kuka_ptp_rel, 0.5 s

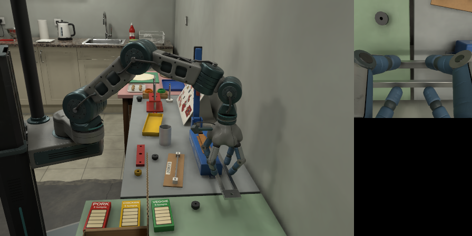R joints 78 -38 41 72 -1 68 -63, 461 -465 114, 0 1 -100, 91 41 0, 59, tips 0 -39 157, 39 0 158, 0 39 157, -39 0 158. Torso joints 567. Base. Camera -41 -1092 608, 43 82 -39, 89 -45 3

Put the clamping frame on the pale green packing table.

PTP_REL {A1 -0.09, A2 8.34, A3 12.49, A4 -10.66, A5 0.11, A6 -1.82, A7 -8.35}
GRIP(43.8)
